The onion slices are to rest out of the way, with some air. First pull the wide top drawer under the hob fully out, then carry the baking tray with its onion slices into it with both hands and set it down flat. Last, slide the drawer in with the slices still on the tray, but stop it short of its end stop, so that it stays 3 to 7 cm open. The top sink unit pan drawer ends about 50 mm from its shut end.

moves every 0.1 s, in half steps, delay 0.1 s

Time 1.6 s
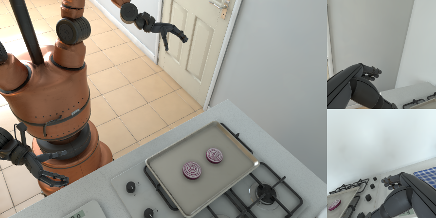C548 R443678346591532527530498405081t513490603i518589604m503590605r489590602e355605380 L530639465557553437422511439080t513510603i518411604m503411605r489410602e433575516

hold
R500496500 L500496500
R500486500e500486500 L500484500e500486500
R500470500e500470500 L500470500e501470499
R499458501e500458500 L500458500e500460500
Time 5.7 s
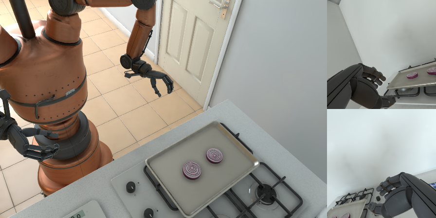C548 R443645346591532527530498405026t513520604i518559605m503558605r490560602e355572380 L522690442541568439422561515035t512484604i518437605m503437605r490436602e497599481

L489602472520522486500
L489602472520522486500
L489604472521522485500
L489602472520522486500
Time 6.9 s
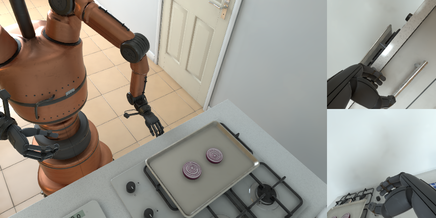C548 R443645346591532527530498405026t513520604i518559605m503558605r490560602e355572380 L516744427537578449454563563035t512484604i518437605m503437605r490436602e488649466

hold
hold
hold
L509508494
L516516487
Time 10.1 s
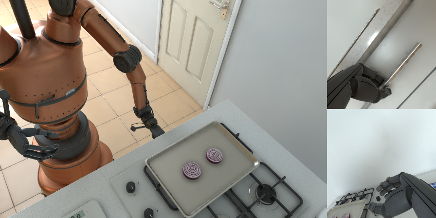C548 R443645346591532527530498405026t513520604i518559605m503558605r490560602e355572380 L525756418537578449455563563001t513468605i518454606m503455605r489454602e481664467

Lt501485494i499510496m500503498r501503499
Lt504470483i498519490m501507495r501505498
Lt506462472i498525485m501510493r501507497
Lt506464474i498523486
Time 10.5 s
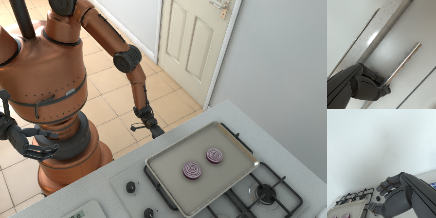C548 R443645346591532527530498405026t513520604i518559605m503558605r490560602e355572380 L525757418537578449455563563000t513464604i518456605m504458604r490454602e480664467

Lt506465475i498523486m500509495
Lm502508496r501505498
hold
Lt506466476
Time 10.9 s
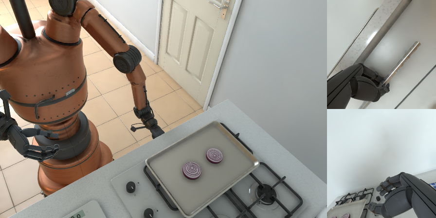C548 R443645346591532527530498405026t513520604i518559605m503558605r490560602e355572380 L525757418537578449454562563000t513462603i517457604m504460603r490456601e480664467

Li498523487
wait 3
L496492504
L487492518500498500500i498524486m502508495
L474492537501498501500
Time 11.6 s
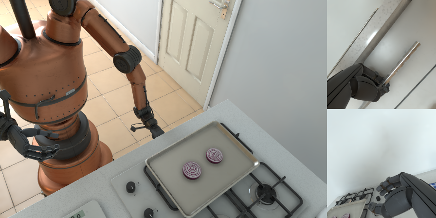C548 R443645346591532527530498405026t513520604i518559605m503558605r490560602e355572380 L525757418537578449454562563000t512462603i518456605m502461603r490456602e480664467

L457492559504500501500
L440492579506500503500t506466476i498524487m501508495
L433490589507500504500
L436490589506500503500
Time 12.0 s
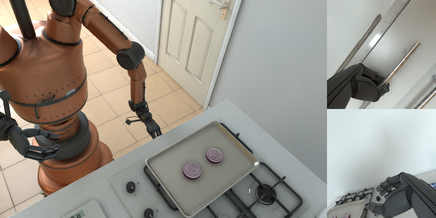C548 R443645346591532527530498405026t513520604i518559605m503558605r490560602e355572380 L516757430535581452453559565000t513462603i518456605m503461603r490456602e484661469

L437490584506500503500
L437490584506498506500
R497498503 L437490587506500506500e507500518
L436490589506500503500
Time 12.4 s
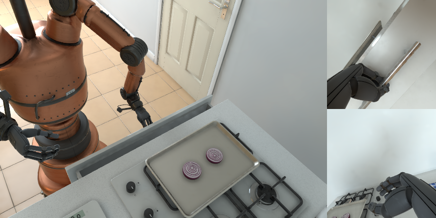C548 R443645346591532527530498405026t513520604i518559605m503558605r490560602e355572380 L503757448532584456450554568000t513462603i518456605m503461603r490456602e486659474

L434490587506500503500
L436490589507500504500
L436490589507498504500e509508558
L436490589507498504500e514504585
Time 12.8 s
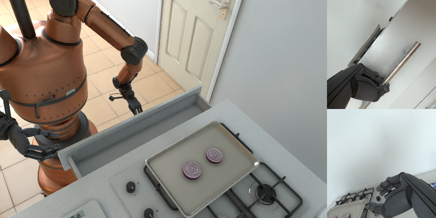C548 R443645346591532527530498405026t513520604i518559605m503558605r490560602e355572380 L490758466529587460449549571000t513462603i518456605m503461603r490456602e486662479

L436490589507500504500e511500602
L437490587507500504500t506465475r500504498e503500603
L440490584506500506500e496500596
L443490579506500506500e491500585
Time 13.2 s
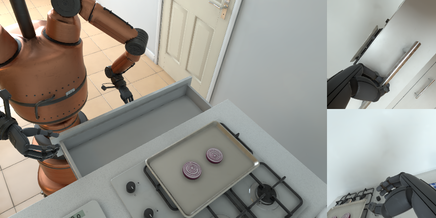C548 R443645346591532527530498405026t513520604i518559605m503558605r490560602e355572380 L477758484526590465447544573000t513462603i518456605m503461603r490456602e488663498

L449490570506500503500e488498579
L456490560506500503500i498523486e488498565
L464490552
L470490544503500503500
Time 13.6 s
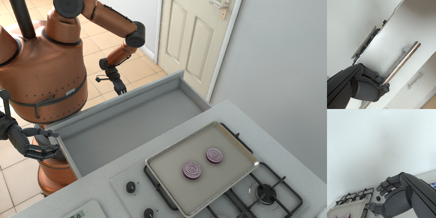C548 R443645346591532527530498405026t513520604i518559605m503558605r490560602e355572380 L467758497523592468446540574000t513462603i518457605m503461603r490456601e485664515

L476490535
L483490525503498500500e494494525
L490490515e498490521
L494490508501500501500
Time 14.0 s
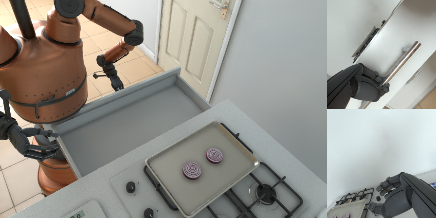C548 R443645346591532527530498405026t513520604i518559605m503558605r490560602e355572380 L463758503523592469446538575000t512462603i518457604m503461603r490456601e482665520

L499490504
hold
L499490504
L496490507
L494490511
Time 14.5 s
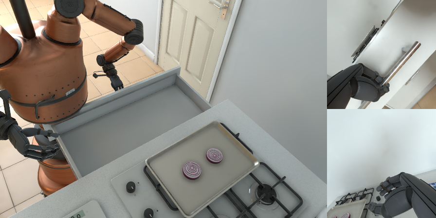C548 R443645346591532527530498405026t513520604i518559605m503558605r490560602e355572380 L462758504522593469445537575000t512462603i518457604m503461603r490457601e482665521

L491490514
L490490515
L490490515
L490490515e497492523
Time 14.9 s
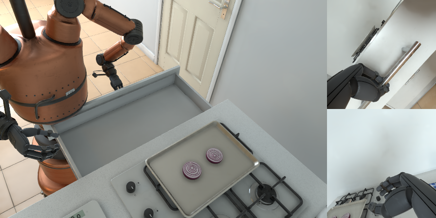C548 R443645346591532527530498405026t513520604i518559605m503558605r490560602e355572380 L461758505522593469445538575000t512462603i518457604m503461603r490457601e482665522

L491490514e496490530
L491490514e494490525
L491490514
L490490515
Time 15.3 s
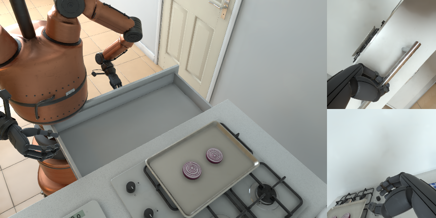C548 R443645346591532527530498405026t513520604i518559605m503558605r490560602e355572380 L460758507522593469445538575000t512462603i518457604m503461603r490457601e480665526

L491490514
L491490514
L491490514
L490490515
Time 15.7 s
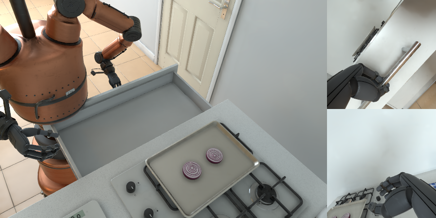C548 R443645346591532527530498405026t513520604i518559605m503558605r490560602e355572380 L458758509522593469445538575000t512462603i518457604m503461603r490457601e479665528

L490490515
L490490515
L490490515
L490490515
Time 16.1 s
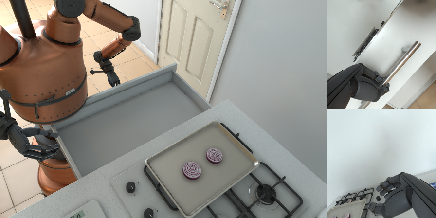C548 R443645346591532527530498405026t513520604i518559605m503558605r490560602e355572380 L457758511522593469446538575000t512462603i518457605m503461603r490456601e478666529

L500498500500500500500
hold
hold
L499496501t507468477
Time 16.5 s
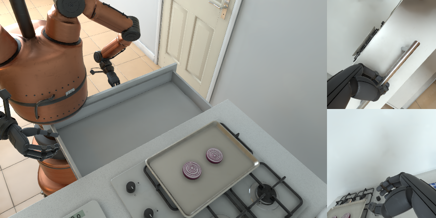C548 R443645346591532527530498405026t513520604i518559605m503558605r490560602e355572380 L457758511522593469446538575000t512460602i518456605m503461603r490457601e478666529

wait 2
Lt506470479i498522488m501506496
Lt502485493i499510496m501503499r500501500
Lt500501500i500499500m500499500r500499500
Lt500502500i500498500m500497500r500497500
Lt500504500i500496500m499496500r500495500
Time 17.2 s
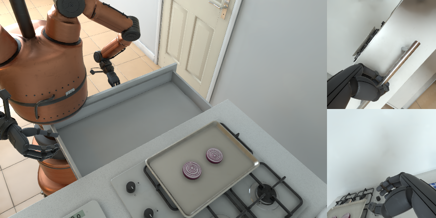C548 R443645346591532527530498405026t513520604i518559605m503558605r490560602e355572380 L457758511522593469446538575000t513462603i518454605m504460603r490456602e478666529

Lt499514501i500488500m499484502r500490500
Lt499516502i500487500m500487502r500485500
L500498500i500491500m500487502r500489500
Lt500508501
